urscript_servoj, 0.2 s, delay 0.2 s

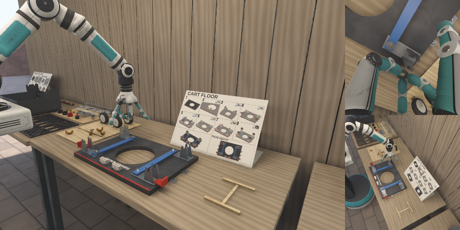R joints 18 34 100 0 46 -86, 582 -168 124, 0 1 -100, 38 92 0, 17, tips 0 -16 133, 94 -30 143, 10 14 132, -10 14 133, -97 -32 142. Torso joints 693. Base. Camera -150 -1007 464, 77 57 -28, 60 -80 1
servoj([0.3137, 0.6020, 1.7412, 0.0069, 0.8006, -1.4967])
rq_move(227)
set_thumb([0.000, -0.016, 0.133])
set_index([0.094, -0.030, 0.143])
set_middle([0.010, 0.014, 0.132])
set_ring([-0.010, 0.014, 0.133])
set_little([-0.097, -0.032, 0.142])
set_torso([0.693])
set_base([0.000, 0.000, 0.0000])

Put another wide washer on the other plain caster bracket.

servoj([0.5069, 0.7054, 1.5587, -0.0016, 0.8776, -1.5491])
rq_move(252)
set_thumb([0.000, -0.013, 0.130])
set_index([0.095, -0.031, 0.143])
set_middle([0.009, 0.012, 0.131])
set_ring([-0.008, 0.011, 0.130])
set_little([-0.102, -0.033, 0.138])
